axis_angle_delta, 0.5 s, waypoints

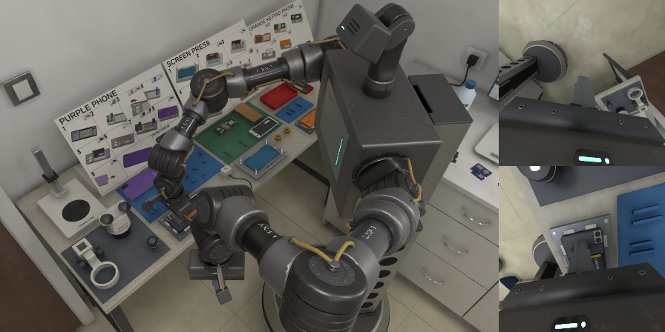R 570 -25 853, 0 0 -100, 66 -75 0, 0. L 439 333 1106, 0 0 -100, 100 -9 0, 0. Base. Camera 411 741 1967, -6 -66 -75, -100 9 0

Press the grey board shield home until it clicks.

right position: -0.1 -0.1 -0.8
left position: 0.1 0.0 -0.1
base: 0.0 0.0 0.0
